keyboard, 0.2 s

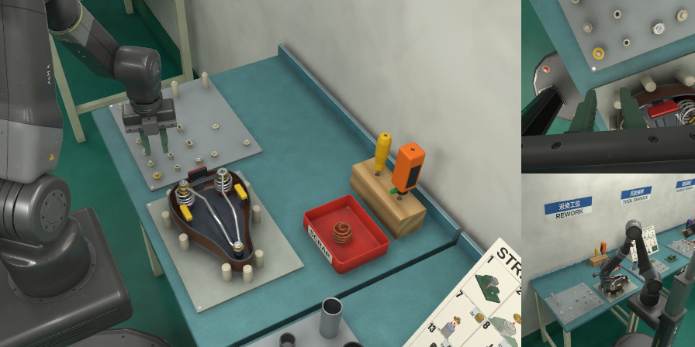R -252 871 936, 0 100 0, 98 0 18, 28. Base. Camera 1002, -1 72 70, 100 1 0

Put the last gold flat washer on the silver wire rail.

> a15 f34 w20 e3
